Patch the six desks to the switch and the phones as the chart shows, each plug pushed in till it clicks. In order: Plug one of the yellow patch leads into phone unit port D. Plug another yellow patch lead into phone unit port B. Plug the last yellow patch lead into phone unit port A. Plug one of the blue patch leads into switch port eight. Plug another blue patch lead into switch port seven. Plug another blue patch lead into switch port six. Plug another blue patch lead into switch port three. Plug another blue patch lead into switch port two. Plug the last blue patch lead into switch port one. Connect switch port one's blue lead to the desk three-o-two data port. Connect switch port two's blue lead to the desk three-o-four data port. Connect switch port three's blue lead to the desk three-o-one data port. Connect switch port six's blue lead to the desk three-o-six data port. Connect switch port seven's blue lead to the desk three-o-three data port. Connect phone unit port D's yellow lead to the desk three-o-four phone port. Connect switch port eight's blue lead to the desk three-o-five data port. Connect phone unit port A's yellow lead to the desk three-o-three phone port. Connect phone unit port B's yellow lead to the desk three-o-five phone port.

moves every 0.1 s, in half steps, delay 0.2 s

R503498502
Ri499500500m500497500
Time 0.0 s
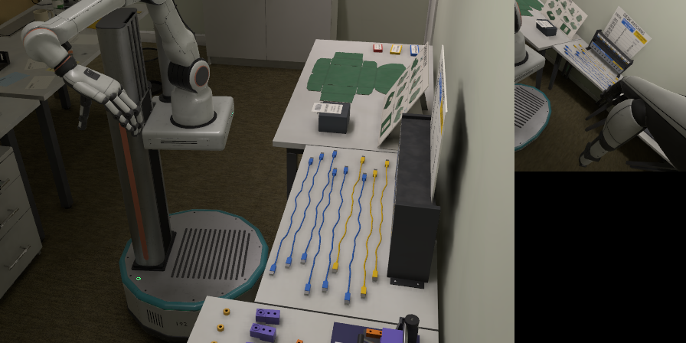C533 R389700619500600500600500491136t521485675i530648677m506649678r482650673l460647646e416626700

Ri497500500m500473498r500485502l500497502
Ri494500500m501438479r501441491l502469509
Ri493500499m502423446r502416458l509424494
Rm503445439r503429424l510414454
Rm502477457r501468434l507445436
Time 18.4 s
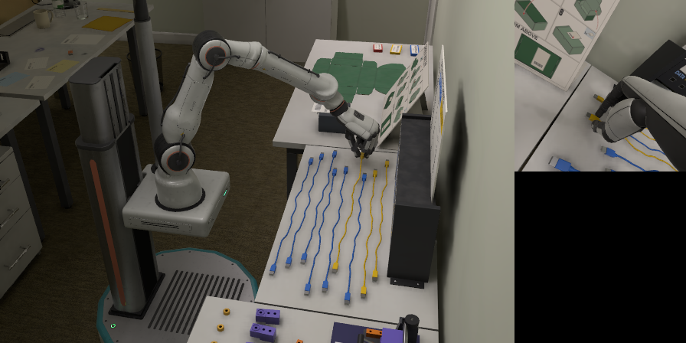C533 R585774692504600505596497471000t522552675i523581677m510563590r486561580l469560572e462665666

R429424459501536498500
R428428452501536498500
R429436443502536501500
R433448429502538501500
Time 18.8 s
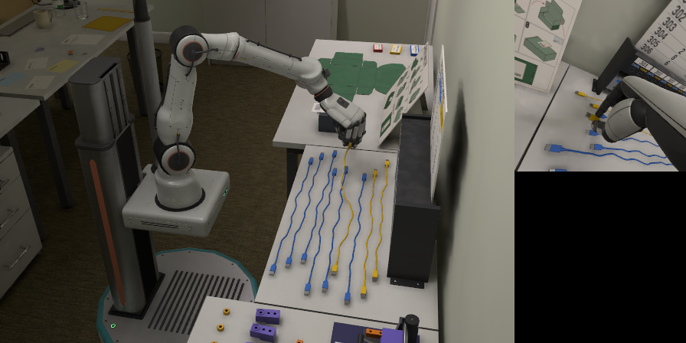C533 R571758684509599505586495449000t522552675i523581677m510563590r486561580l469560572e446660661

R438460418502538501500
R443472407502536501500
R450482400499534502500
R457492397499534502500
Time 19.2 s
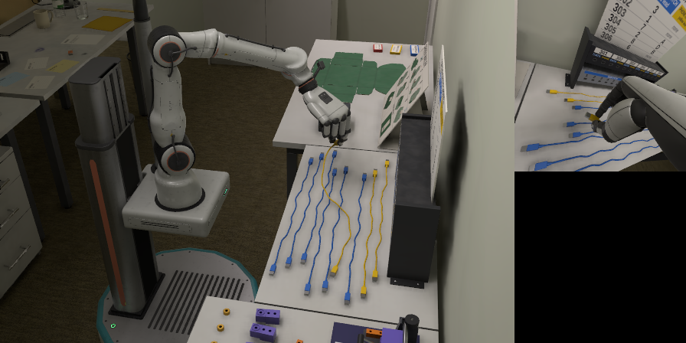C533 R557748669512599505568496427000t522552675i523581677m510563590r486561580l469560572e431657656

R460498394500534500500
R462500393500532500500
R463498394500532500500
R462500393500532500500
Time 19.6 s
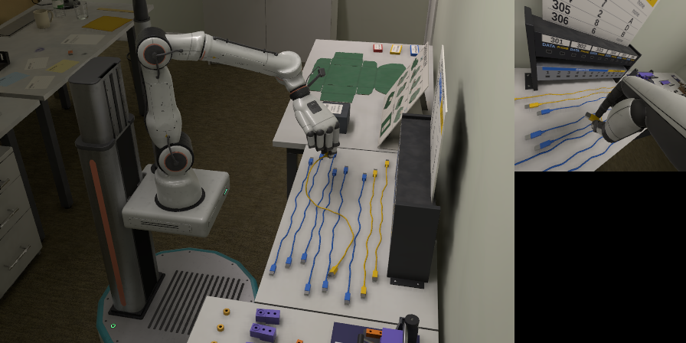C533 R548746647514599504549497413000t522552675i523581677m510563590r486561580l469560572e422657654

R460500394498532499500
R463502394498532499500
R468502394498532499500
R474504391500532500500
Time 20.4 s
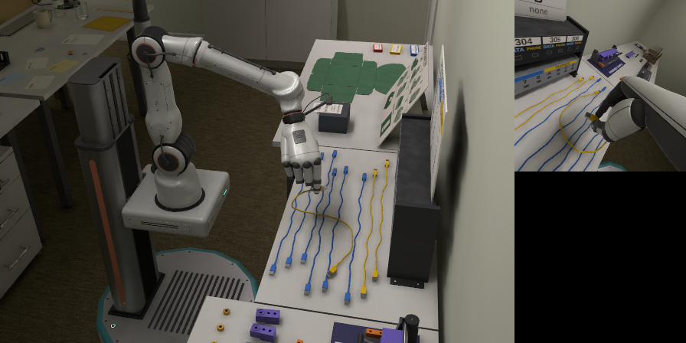C533 R536748601516599501505500400000t522552675i523581677m510563590r486561580l469560572e420658656

R546536406498522499500
R556538412497520498500
R561540415497518498500t503516495m500501499
R553534427497514498500
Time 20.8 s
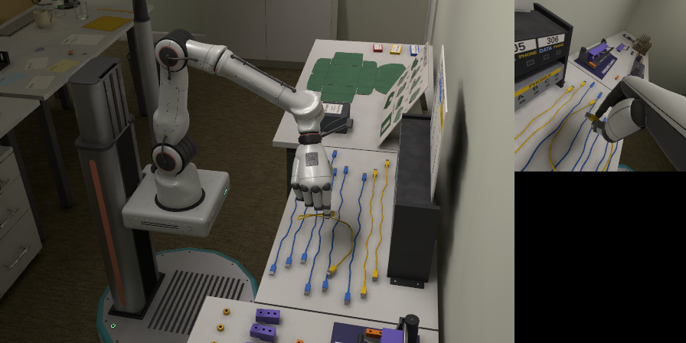C533 R544755580516599498487500401000t522552675i523581677m510563590r486561580l469560572e438658650

R541528443498512499500
R524516466
R508506484498504496500
hold
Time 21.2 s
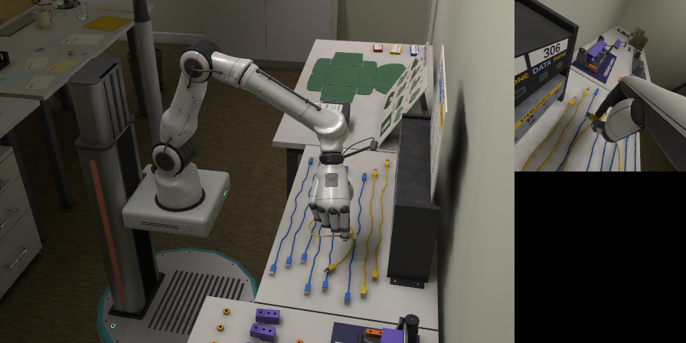C533 R554762566516599497478501403000t522552675i523581677m510565589r486561580l469560572e457663642

R500498500498500499500
hold
hold
R497498501
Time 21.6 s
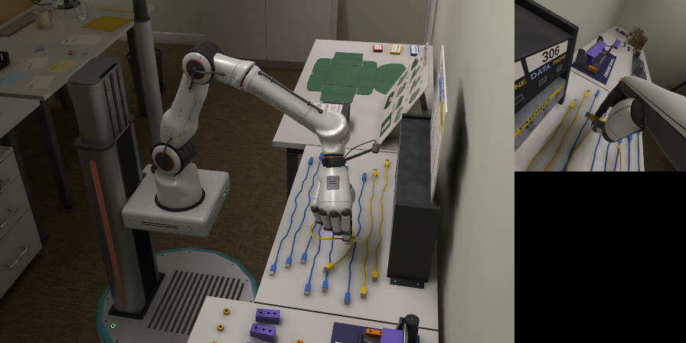C533 R555762565517598496477500403000t522552675i523581677m510565589r486561580l469560572e458664641

R499498502
R511498498
R526498493
R545500488
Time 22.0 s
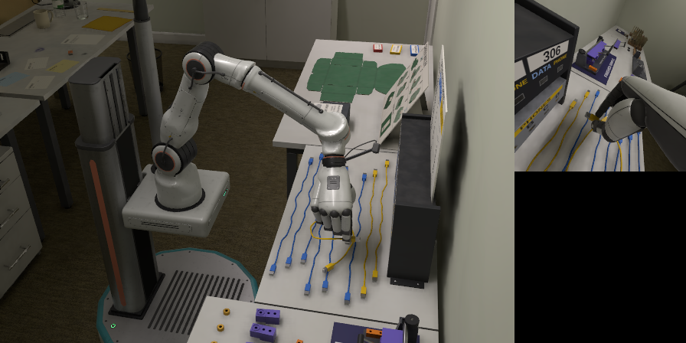C533 R555762565517598496477500403000t522552675i523581677m510565589r486561580l469560572e458664641

R558502487
R551502490
R536500492
R518496495
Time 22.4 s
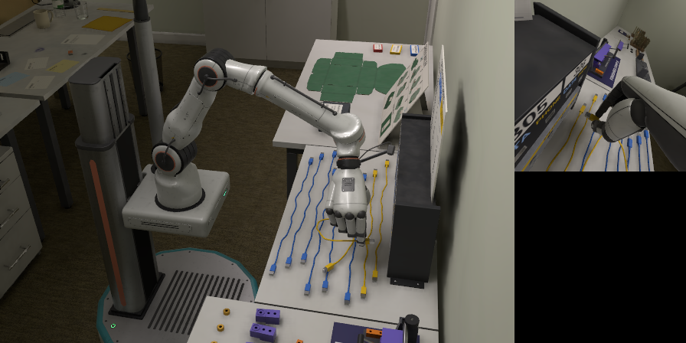C533 R566763562516599496477500403000t522552675i523581677m510565589r486561580l469560572e466668638

hold
hold
hold
hold
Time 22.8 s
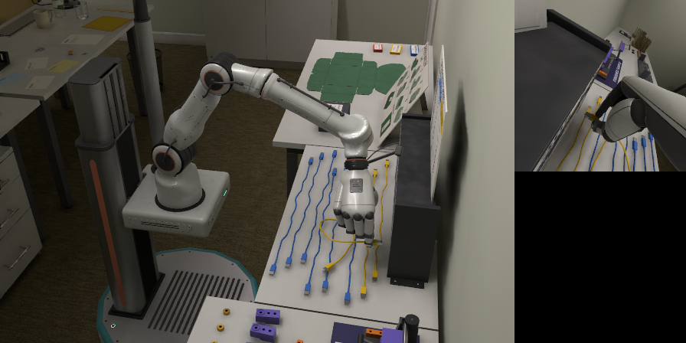C533 R570762561517599496477500403000t522552675i523581677m510565589r486561580l469560572e470671636

hold
R499498502
hold
R498500503
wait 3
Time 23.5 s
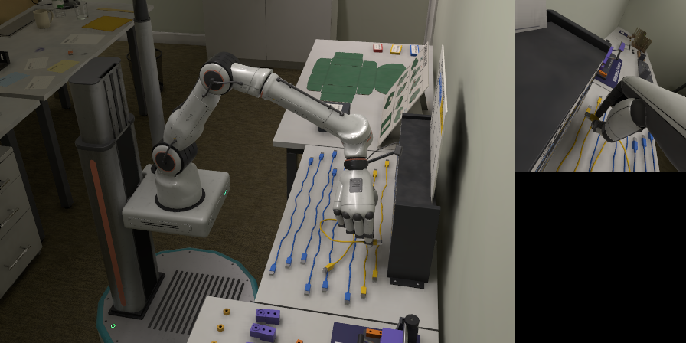C533 R570763562517598496477500403000t522552675i523581677m510565589r486561580l469560572e470671637

R507496497
R516496494
R519498493
R518498495
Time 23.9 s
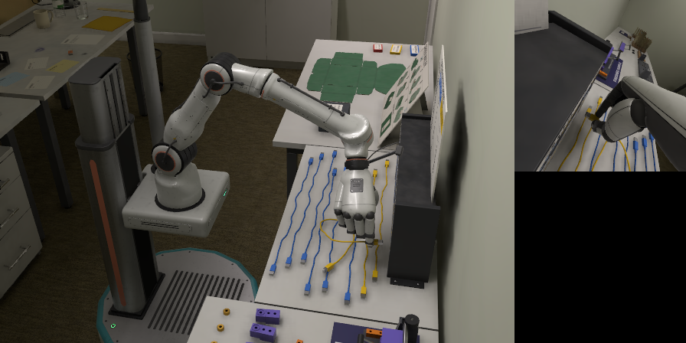C533 R571762561517598496477500403000t522552675i523581677m510565589r486561580l469560572e471671636

R514496497
R509498496
R508498498
R506498499
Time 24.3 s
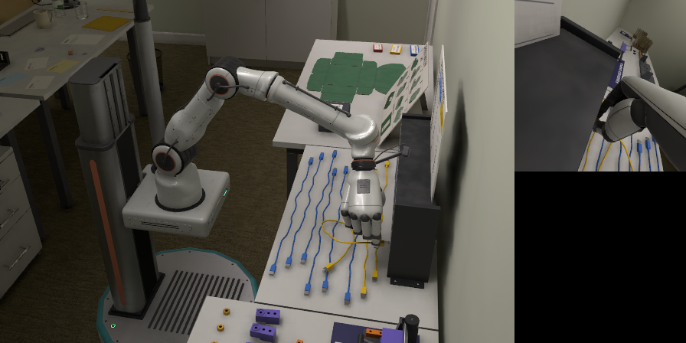C533 R574762560517599496477500403000t522552675i523581677m510565589r486561580l469560572e474674635

R503498499
R503498499
hold
hold
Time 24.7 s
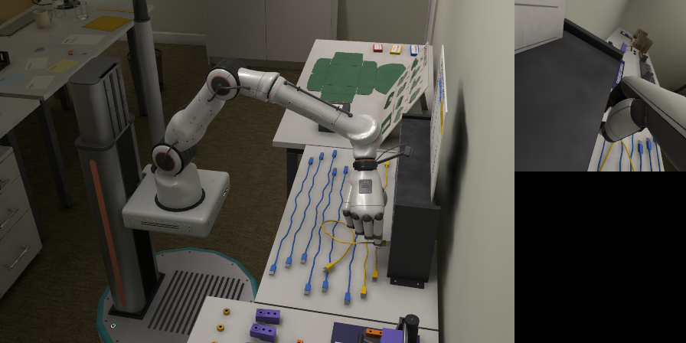C533 R575762560517599496477500403000t521552675i523581677m510565589r486561580l469560572e475674635

R503498499
R506498499
R507498500
R507498500
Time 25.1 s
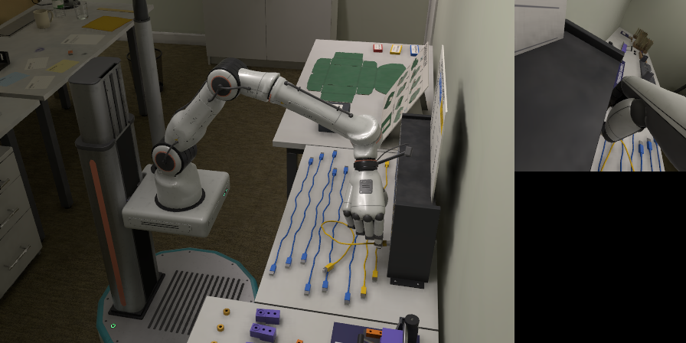C533 R576762559517599496477500403000t521552675i523582677m510565589r486561580l469560572e475675635

hold
hold
hold
Rt505516495
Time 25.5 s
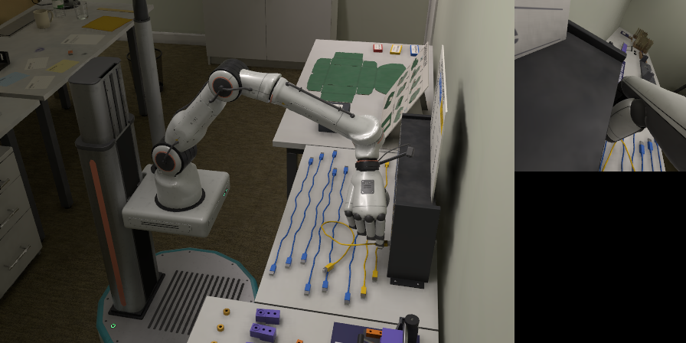C533 R577762559517599496476500403000t521552675i523582677m510565589r486561580l469560572e476675634

Rt504512496i502489496
Rt501504499i500496499
Rt500499500i500501500
Rt500499500i500501500
Rt501499500i500501500
hold
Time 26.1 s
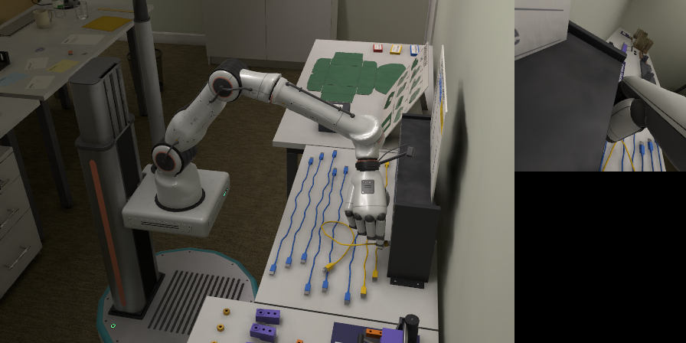C533 R577762559517598496477500403002t520551676i522583678m510565589r486561580l469560572e476675634

R497498501
R494498501499500494500
R489500502497500486500
R483500504495500478500i500500499
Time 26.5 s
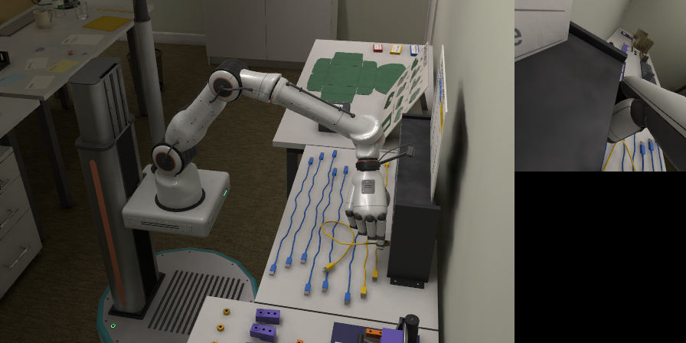C533 R577762559517598496477500403003t521550676i523584678m510565589r486561580l469560572e476675634

R480502506493502474500
R478502505492502471500
R480504506495500471500i499501500m499497516r500496514l502496512
R482502505496500476500t501507498i501494498m499497513r500496511l502496510
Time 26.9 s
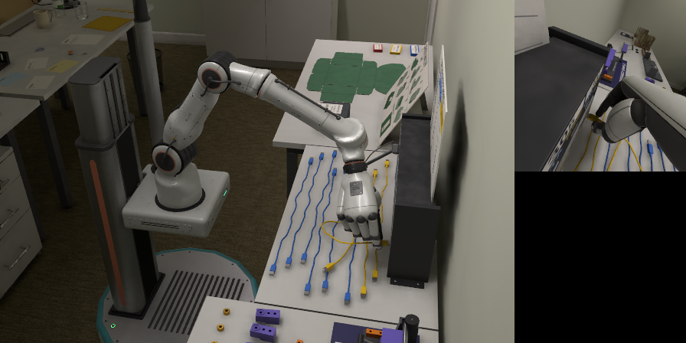C533 R575763560533594491476499403003t521550676i523584677m510564589r486561580l469560572e469670637

R488500504495500485500t502514496i502486496m499499506r500498505l501499504
R493500503497500493500t502516495i503484495m500500495r500500496l501501496
Rt500496501i499505501m500500504r500500503l500500503
R500498500t500503500i500499500m500500503r500500502l500499502
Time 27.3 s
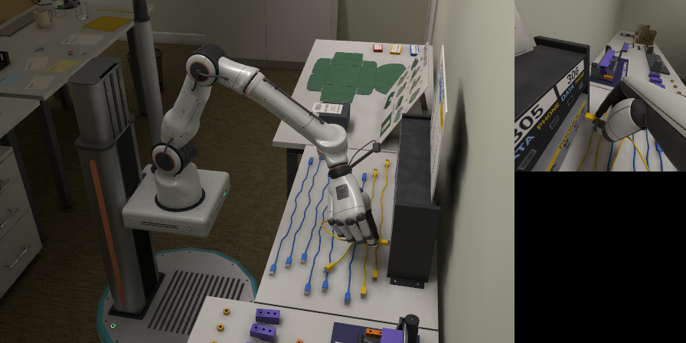C533 R573763561547587488477500403000t522556674i523579676m509562600r486558589l470556580e461666640

Rt500502500i500499500m500501497r500501497l500501498
Rm500500495r500500496l501501496
Rt501503499i500497499m500500496r500501496l501501497
Rm500500496r500501496l501501497
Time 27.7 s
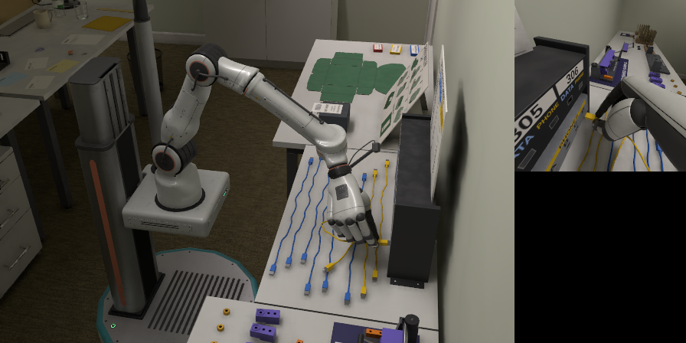C533 R573763561547587488476500403000t521556675i523581676m509562598r486558587l469557579e461665640

Rm500500496
Rm500500496r500501496l500501497
R502498501m500500496r500501496l500501497
Rm500501496
